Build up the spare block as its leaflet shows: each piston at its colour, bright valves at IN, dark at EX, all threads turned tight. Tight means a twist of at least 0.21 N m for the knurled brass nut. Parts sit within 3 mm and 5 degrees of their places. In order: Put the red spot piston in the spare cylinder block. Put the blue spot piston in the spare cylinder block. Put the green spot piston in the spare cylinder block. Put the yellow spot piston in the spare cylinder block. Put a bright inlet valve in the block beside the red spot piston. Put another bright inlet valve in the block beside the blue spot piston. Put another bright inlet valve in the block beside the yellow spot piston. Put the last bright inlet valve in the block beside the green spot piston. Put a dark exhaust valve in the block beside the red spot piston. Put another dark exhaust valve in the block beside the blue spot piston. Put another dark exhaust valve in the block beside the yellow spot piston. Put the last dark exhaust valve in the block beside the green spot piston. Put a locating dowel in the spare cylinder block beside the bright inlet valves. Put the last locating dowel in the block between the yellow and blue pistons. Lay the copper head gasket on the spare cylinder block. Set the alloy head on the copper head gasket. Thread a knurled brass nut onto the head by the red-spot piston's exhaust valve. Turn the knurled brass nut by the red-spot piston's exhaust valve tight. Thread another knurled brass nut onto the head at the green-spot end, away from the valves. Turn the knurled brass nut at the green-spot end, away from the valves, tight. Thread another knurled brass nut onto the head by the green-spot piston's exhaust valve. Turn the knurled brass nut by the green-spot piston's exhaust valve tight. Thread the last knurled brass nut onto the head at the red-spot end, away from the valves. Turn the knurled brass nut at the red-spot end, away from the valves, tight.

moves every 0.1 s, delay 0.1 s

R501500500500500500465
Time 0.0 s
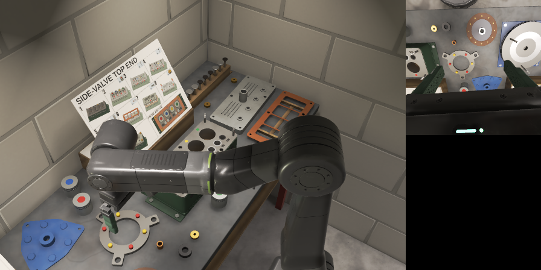C545 R462700385500600500450500413110e547619358

R497503504
R492509510
R484517517
R477525525500501500500
R472530530
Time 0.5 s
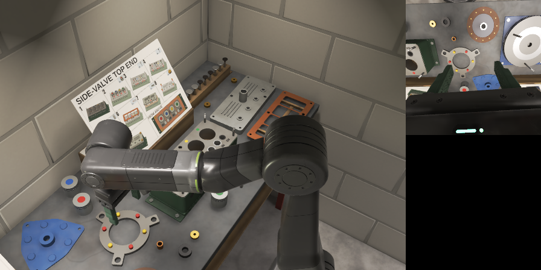C545 R456705391500600500450500414075e542620360

R471531532
R471530532500501501500
R471530532
R471531532501501501500
R472531531501501500500
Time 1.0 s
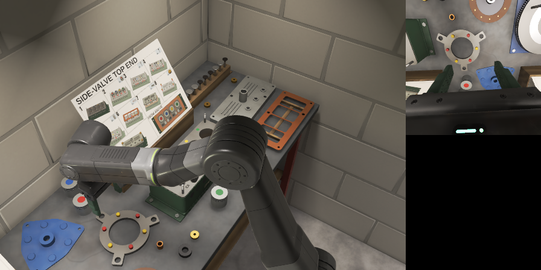C545 R440723408500600499448500414075e519629369

R472530531
R471530531500501501500
R471530531500502501500
R472530532
R471531532
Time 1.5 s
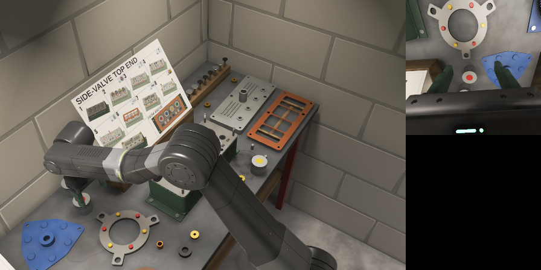C545 R423740426501600499446500416075e499645380

R471531531501501501500
R472531530
R473530529500501501500
R480527523
R488521514
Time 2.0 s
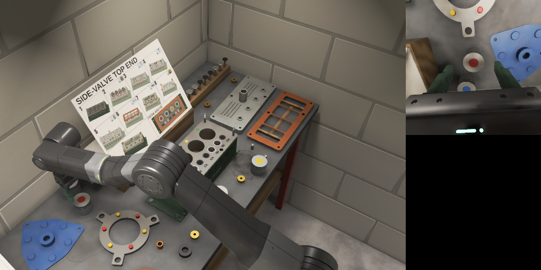C545 R407758442500600499445500417075e482669392

R494511506
R499504502501500500500
R501500500
hold
hold
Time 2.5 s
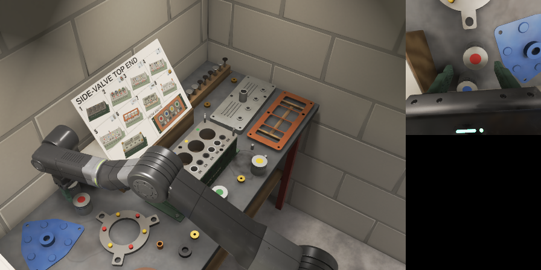C545 R405763445500600500445500417075e478677395

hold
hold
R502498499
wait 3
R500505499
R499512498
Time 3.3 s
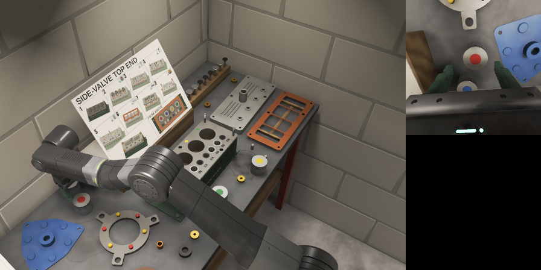C545 R405762445500600500445500417075e479676395

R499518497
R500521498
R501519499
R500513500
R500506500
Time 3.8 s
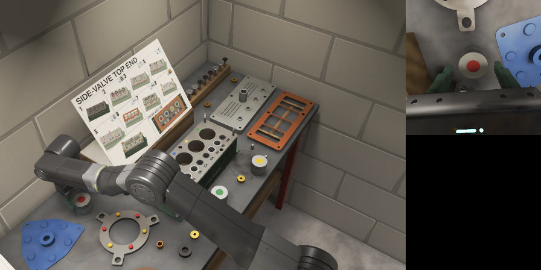C545 R404772444500600500445500417075e476681395

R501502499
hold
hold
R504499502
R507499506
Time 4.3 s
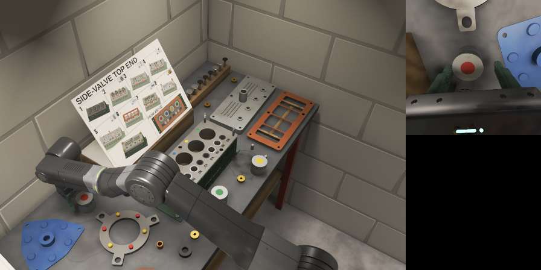C545 R405774444500600500445501417075e476682395

hold
R502499501
hold
hold
R501500499500500501460
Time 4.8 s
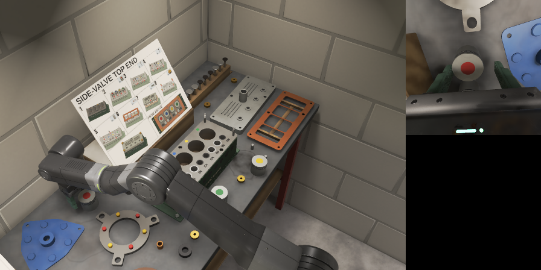C545 R406774446500600500445500417075e477681396

R501499500500500501460
R501498500500500500460
R501499500
R501500500500500500460
R501499499500500500460
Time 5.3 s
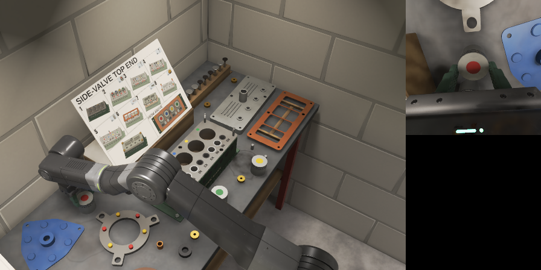C545 R406774446500600500445500416055e477680396

R501499500500501500490
R501499500500500500490
R501494500500500500490
R501486500
R504473500
R509460501
R516454503
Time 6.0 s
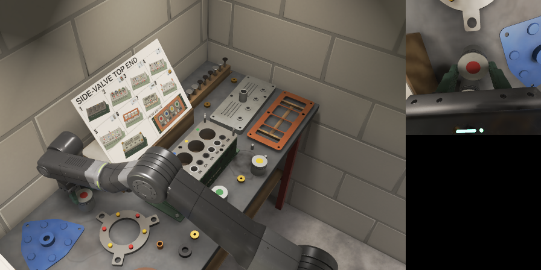C545 R407768446500600500445500417055e478677396

R523455505
R529459506
R535462507
R539466508
R541470508
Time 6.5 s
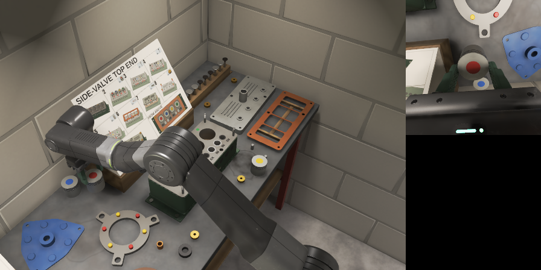C545 R420745449500600500445500417055e491659395

R543474509
R545477510
R547479510
R547481509499500500500
R547485509
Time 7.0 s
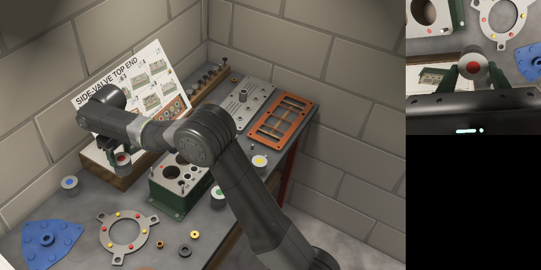C545 R444732455500600500445500417055e508643394

R548489510
R548496510
R546505510
R539517508
R528528505
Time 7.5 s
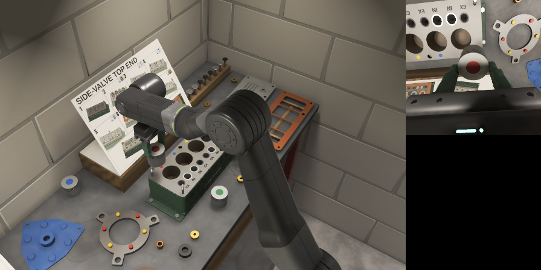C545 R469729461499600499445499417055e523634394

R516531502
R507525501
R503514500
R502505499
hold
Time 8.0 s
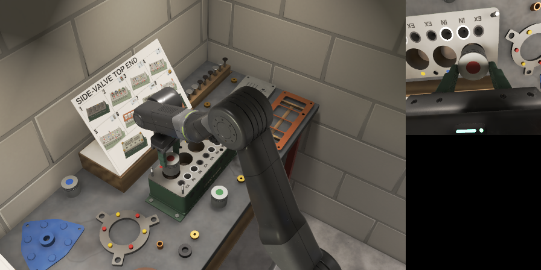C545 R478742463500600499445499417055e523635398

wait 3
R500499498
hold
hold
R500498499
hold
hold
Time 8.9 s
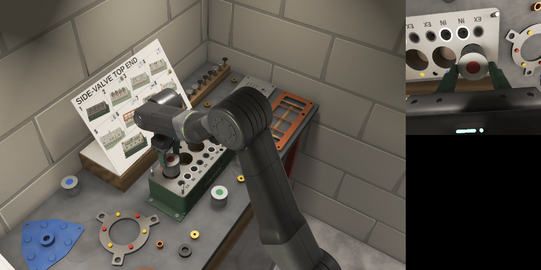C545 R478743462500600499445499417055e523635398

R500506499
R500513500
R500517500
R501517499
R500519498
R500518498
